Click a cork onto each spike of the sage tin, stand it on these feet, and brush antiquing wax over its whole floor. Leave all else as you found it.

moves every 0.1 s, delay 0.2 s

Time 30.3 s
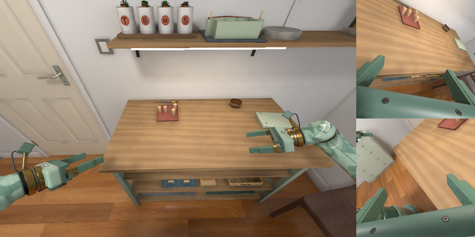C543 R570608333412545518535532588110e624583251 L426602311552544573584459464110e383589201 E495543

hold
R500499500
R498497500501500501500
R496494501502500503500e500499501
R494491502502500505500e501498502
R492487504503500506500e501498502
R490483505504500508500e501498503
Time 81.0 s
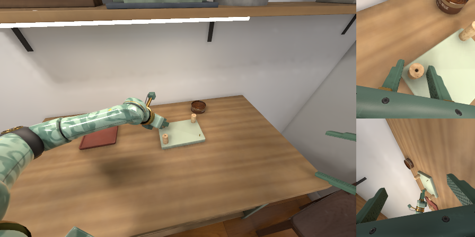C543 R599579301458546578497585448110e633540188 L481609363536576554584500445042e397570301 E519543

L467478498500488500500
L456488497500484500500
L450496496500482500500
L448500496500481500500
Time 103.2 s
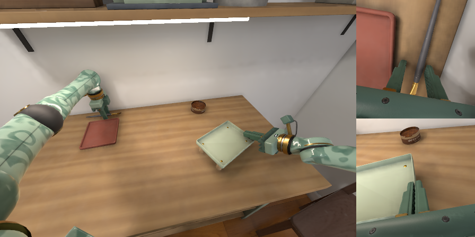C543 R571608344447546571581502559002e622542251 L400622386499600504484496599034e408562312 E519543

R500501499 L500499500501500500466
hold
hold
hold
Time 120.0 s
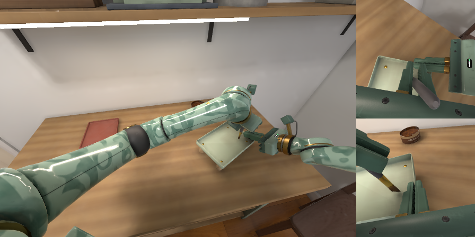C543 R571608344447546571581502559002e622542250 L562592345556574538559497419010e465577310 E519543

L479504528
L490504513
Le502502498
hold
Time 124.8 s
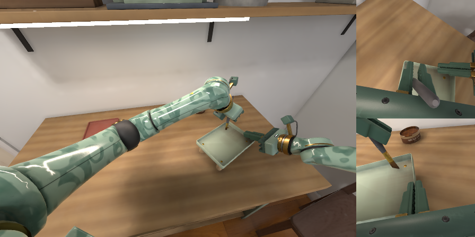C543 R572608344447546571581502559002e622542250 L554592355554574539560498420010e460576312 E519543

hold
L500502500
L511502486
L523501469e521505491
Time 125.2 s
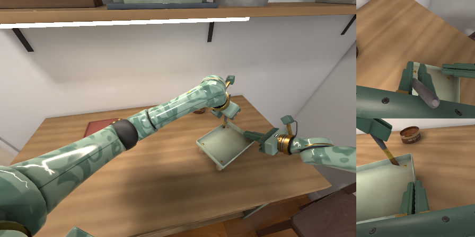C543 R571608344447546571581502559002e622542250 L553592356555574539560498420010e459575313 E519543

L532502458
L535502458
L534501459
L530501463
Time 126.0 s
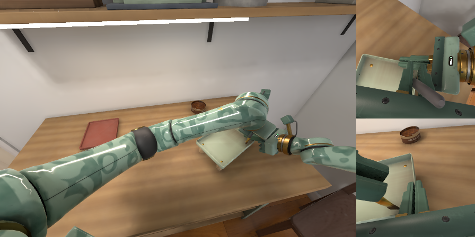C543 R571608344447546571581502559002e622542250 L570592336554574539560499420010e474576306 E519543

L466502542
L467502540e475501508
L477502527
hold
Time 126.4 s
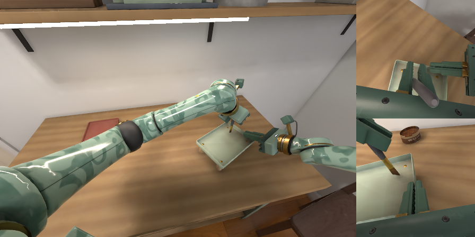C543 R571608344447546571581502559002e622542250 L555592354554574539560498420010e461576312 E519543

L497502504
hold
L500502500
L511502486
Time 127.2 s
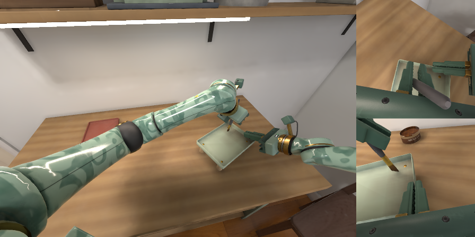C543 R572608344447546571581502559002e622542250 L561592346553575540560500420010e466576310 E519543

L530501462
L508501492
L484502525
L469502545
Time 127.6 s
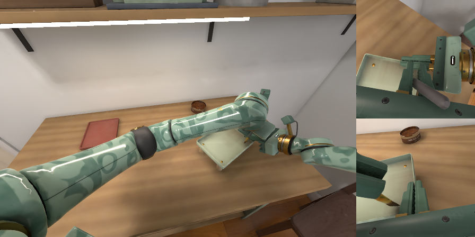C543 R571608344447546571581502559002e622542250 L571592333553575540560501420010e474576306 E519543

L466502548e474499511
L466502548
L471502542
L492502513
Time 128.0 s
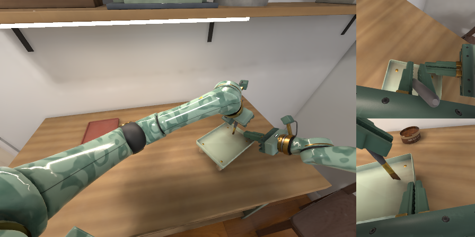C543 R571608344447546571581502559002e622542250 L560592349554574539560498420010e465576310 E519543

L516502479
L531502457
L535503452
L534502452
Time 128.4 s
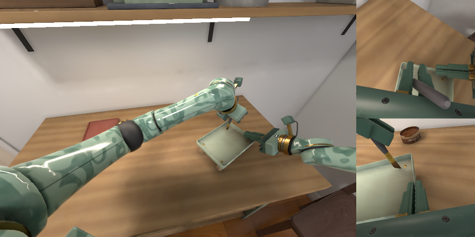C543 R572608344447546571581502559002e622542250 L561592348553574541560501420010e466576311 E519543

L529502458
L508502487
L484503520
L470503539e474502511
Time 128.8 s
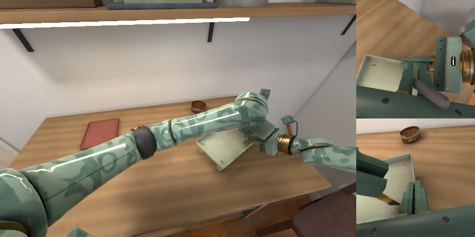C543 R571608344447546571581502559002e622542250 L571592334553574541560501420010e474576307 E519543

L466503544e473502511
L466503544
L468503542
L479503529
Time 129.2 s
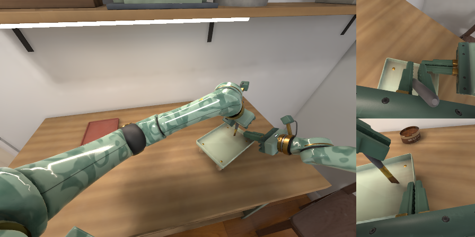C543 R571608344447546571581502559002e622542250 L558592350556574538559496420010e462577311 E519543

L491503513
hold
hold
L504502481
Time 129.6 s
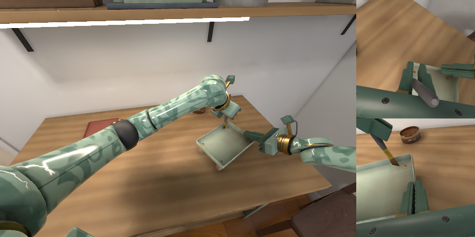C543 R571608344447546571581502559002e622542250 L553592356555574539560497420010e459576313 E519543

L511501460
L521502450
L528502453
L530502455
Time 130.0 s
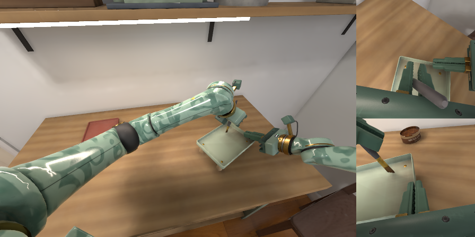C543 R572608344447546571581502559002e622542250 L558592344554574541560500420010e462578310 E519543

L527501461
L505501491e505504495
L482502523
L466502543
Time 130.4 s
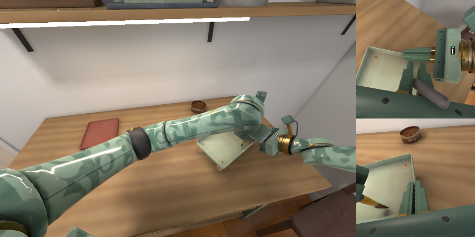C543 R571608344447546571581502559002e622541250 L567592330553575540560500420010e470578307 E519543

L463502547
L464502547
L469502541
L491502511
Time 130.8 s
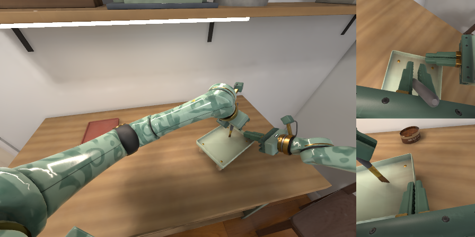C543 R571608344447546571581502559002e622542250 L553592348555574538560498420010e457578312 E519543

L515502477
L531502456e527507489
L534502451
L534502451
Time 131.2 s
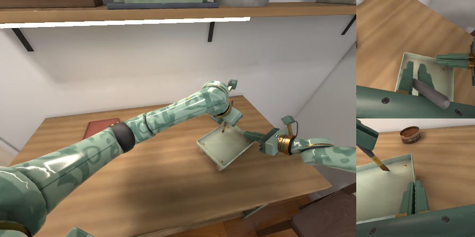C543 R572608344447546571581502559002e622542250 L553592346553574541560501420010e457578312 E519543

L529502458
L507502488
L483502522
L467502543
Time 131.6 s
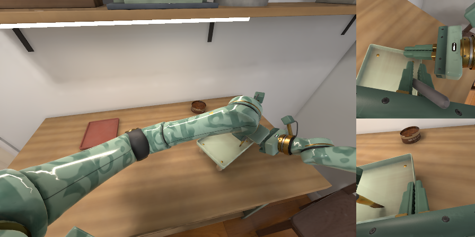C543 R571608344447546571581502559002e622542250 L565592330553574540560500420010e469579307 E519543

L463503547e469499510
L464503547
L468503541
L490503511
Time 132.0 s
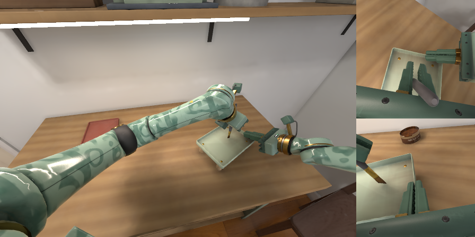C543 R571608344447546571581502559002e622542250 L551592347555574539560498420010e456579312 E519543

L515503478
L531502456
L535503450
L534502451e533507485
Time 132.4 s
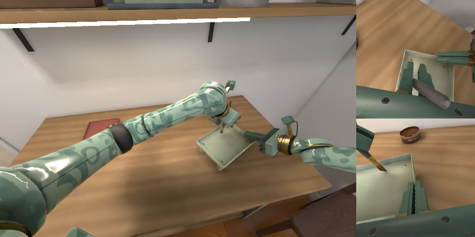C543 R572608344447546571581502559002e622542250 L553592343553574541560501420010e458579311 E519543

L530502457
L508502487
L483503521
L467503542
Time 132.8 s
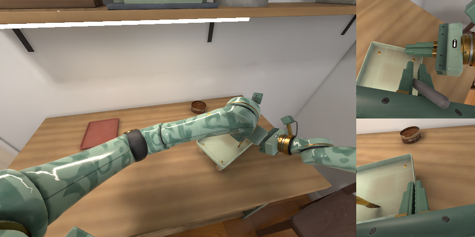C543 R571608344447546571581502559002e622542250 L563592329554574540560500420010e467580307 E519543

L464503547
L464503547
L468503541
L490503512e493503500
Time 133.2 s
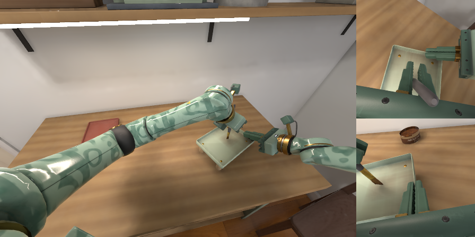C543 R571608344447546571581502559002e622542250 L550592345554574539560498420010e454579312 E519543

L515503478
L531503456
L534503451
L534503452
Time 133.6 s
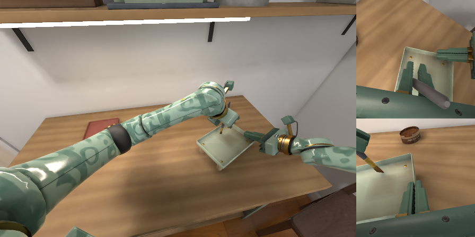C543 R572608344447546571581502559002e623542249 L550592344553574541560501420010e454579312 E519543

L531503457499500499500
L509503485
L485503518e483504504
L469503539
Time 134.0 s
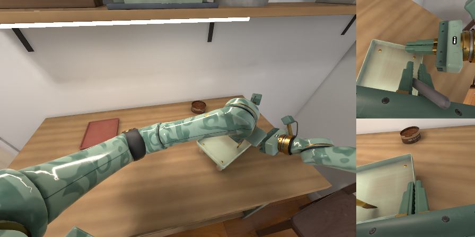C543 R572608344447546571581502559002e622542250 L562592327553574541560501420010e467580308 E519543

L466503544
L466504544
L468504541
L478503528
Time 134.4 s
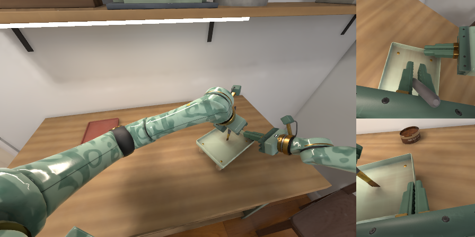C543 R571608344447546571581502559002e622542250 L551592341554574539560498420010e457580310 E519543

R500501499499499500500 L490503513
hold
L498503503
L500503500
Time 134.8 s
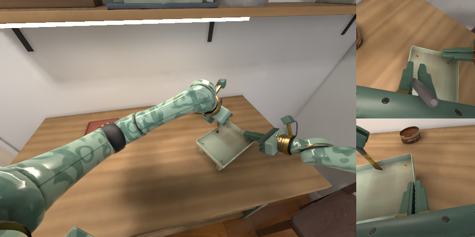C543 R571608344447546571581502559002e622542250 L544592349555574539560498420010e449579313 E519543

L511502486
L523501469e524504493
L531501457e530506490
L532501455e530506489
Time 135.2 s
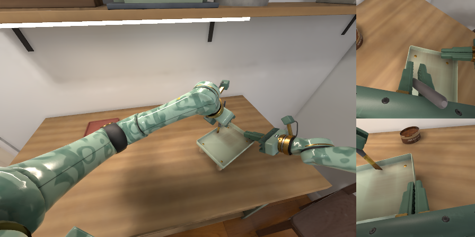C543 R572608344447546571581502559002e623542249 L548592343553574541560501420010e454579311 E519543

L531501456e530504488
L526500461
L506501488
L482501521
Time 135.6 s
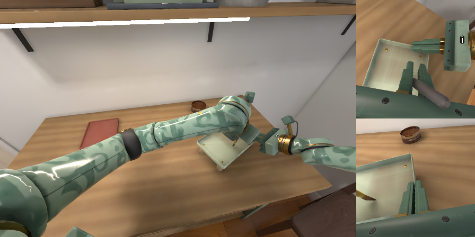C543 R572608344446546571580502560002e622541250 L561592326553574541561501420010e466581307 E519543

L468501540
L466501543
L466501543
L468501540e473498506
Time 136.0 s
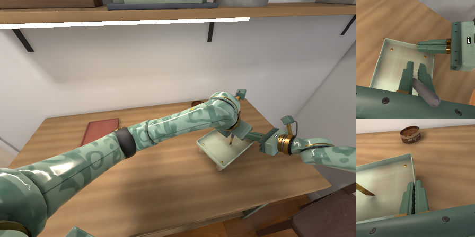C543 R572608344447546571581502559002e622542250 L551592338554574539560499420010e455580311 E519543

L479501526
hold
hold
hold
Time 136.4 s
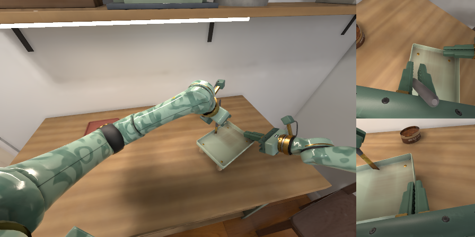C543 R571608344447546571581502559002e622542250 L542592348554574539560499420010e448580312 E519543

L512501485
L526500468
L537500459
L540500461
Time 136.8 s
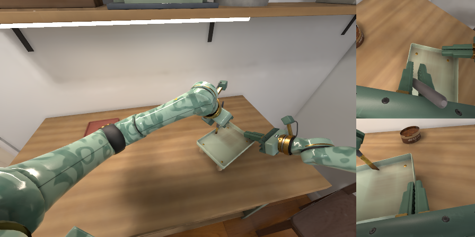C543 R572608344447546571581502559002e622541250 L547592342553574541561501420010e453580311 E519543

L540500464e539501487
L535500469
L511500494
L485500523
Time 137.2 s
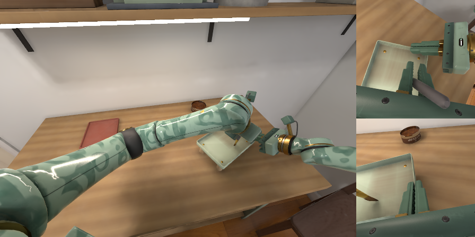C543 R572608344447546571580502559002e622541250 L561592329553575540560500420010e464580308 E519543

L467501539
L461501539
L460501537
L462501534e469500506
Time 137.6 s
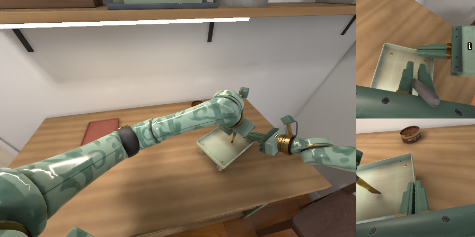C543 R572608344447546571581502559002e622541250 L555592337554574539560498420010e461579310 E519543

L475501522
hold
L498501502
hold
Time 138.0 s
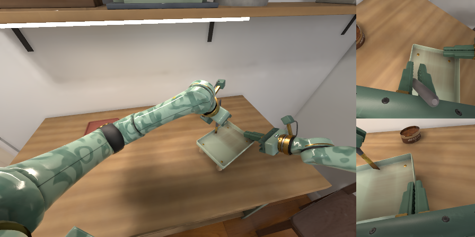C543 R571608344447546571581502559002e622541250 L542592348554574540560499420010e448579312 E519543

L501501497
L505501479
L512500458
L521500450
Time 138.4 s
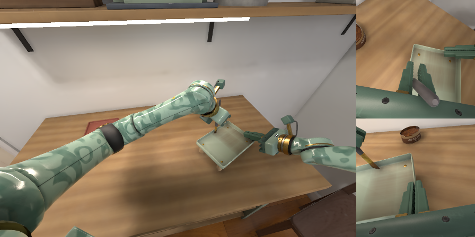C543 R572608343447546571580502559002e622541250 L543592345554574541560501420010e448580312 E519543

L527500453
L530500456
L526500462e530505488
L504500491
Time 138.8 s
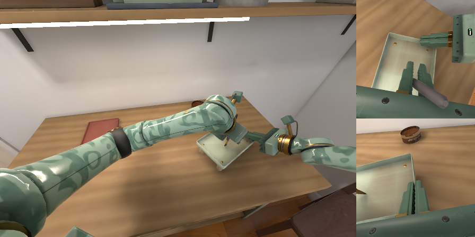C543 R571608344446546571580502560002e622541250 L553592326553574541560500420010e459582309 E519543

L480500524
L466500543
L465501545
L466501545
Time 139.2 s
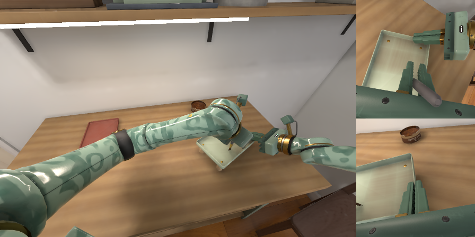C543 R571608344447546571580502559002e622541250 L550592329554574540560499420010e458582309 E519543

L469501539e472498504
L491501509
L517501475
L532501455
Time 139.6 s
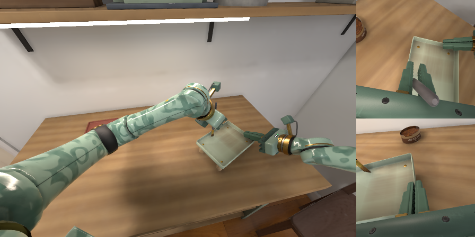C543 R572608343447546571580502559002e623541250 L538591344554574540560499420010e444581311 E519543

L534501452
L533500453e537506488
L529500458
L506500489
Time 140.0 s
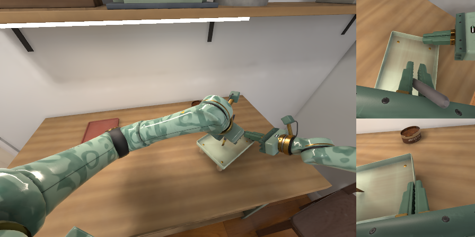C543 R572608344446546571580502560002e622541250 L549592328553574541561501420010e453582310 E519543

L480501523
L466501542
L465501545
L466501546e466497506
